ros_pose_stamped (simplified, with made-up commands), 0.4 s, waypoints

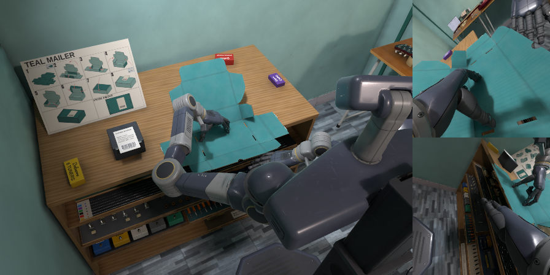R 305 -24 787, 2 3 -100, 56 83 4, 28, tips 56 104 74, 27 144 97, 5 151 106, -17 145 97, -39 121 87. L 554 127 845, 1 -3 -100, -5 100 -3, 96, tips 14 13 123, 24 -106 124, 7 -105 124, -10 -40 66, -22 -39 60. Base. Camera -250 533 1839, 60 -28 -75, -41 -91 1
right_pose: {position: {x: 0.3048, y: -0.0237, z: 0.7872}, orientation: {x: 0.294, y: 0.956, z: 0.017, w: 0.003}}
right_gripper: {position: 0.0282}
right_thumb: {thumb_x: 0.0556, thumb_y: 0.1041, thumb_z: 0.0743}
right_index: {index_x: 0.0268, index_y: 0.1438, index_z: 0.0966}
right_middle: {middle_x: 0.0046, middle_y: 0.1507, middle_z: 0.1056}
right_ring: {ring_x: -0.0173, ring_y: 0.1450, ring_z: 0.0974}
right_little: {little_x: -0.0394, little_y: 0.1212, little_z: 0.0865}
left_pose: {position: {x: 0.5539, y: 0.1266, z: 0.8449}, orientation: {x: -0.025, y: 1.000, z: -0.014, w: 0.005}}
left_gripper: {position: 0.0960}
left_thumb: {thumb_x: 0.0144, thumb_y: 0.0133, thumb_z: 0.1225}
left_index: {index_x: 0.0237, index_y: -0.1057, index_z: 0.1242}
left_middle: {middle_x: 0.0067, middle_y: -0.1054, middle_z: 0.1240}
left_ring: {ring_x: -0.0098, ring_y: -0.0403, ring_z: 0.0659}
left_little: {little_x: -0.0216, little_y: -0.0386, little_z: 0.0600}
base: {forward: 0.0000, left: 0.0000, turn_left: 0.000}

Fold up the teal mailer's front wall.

right_pose: {position: {x: 0.3189, y: -0.0119, z: 0.8333}, orientation: {x: 0.325, y: 0.946, z: 0.005, w: 0.001}}
right_gripper: {position: 0.0283}
right_thumb: {thumb_x: 0.0555, thumb_y: 0.1043, thumb_z: 0.0744}
right_index: {index_x: 0.0272, index_y: 0.1434, index_z: 0.0970}
right_middle: {middle_x: 0.0046, middle_y: 0.1537, middle_z: 0.1013}
right_ring: {ring_x: -0.0173, ring_y: 0.1446, ring_z: 0.0980}
right_little: {little_x: -0.0398, little_y: 0.1214, little_z: 0.0861}
left_pose: {position: {x: 0.5537, y: 0.1289, z: 0.8335}, orientation: {x: -0.026, y: 1.000, z: -0.003, w: -0.001}}
left_thumb: {thumb_x: 0.0151, thumb_y: 0.0118, thumb_z: 0.1231}
left_index: {index_x: 0.0236, index_y: -0.1055, index_z: 0.1243}
left_middle: {middle_x: 0.0056, middle_y: -0.1071, middle_z: 0.1265}
left_ring: {ring_x: -0.0098, ring_y: -0.0404, ring_z: 0.0658}
left_little: {little_x: -0.0214, little_y: -0.0386, little_z: 0.0598}
base: {forward: 0.0000, left: -0.0001, turn_left: 0.000}
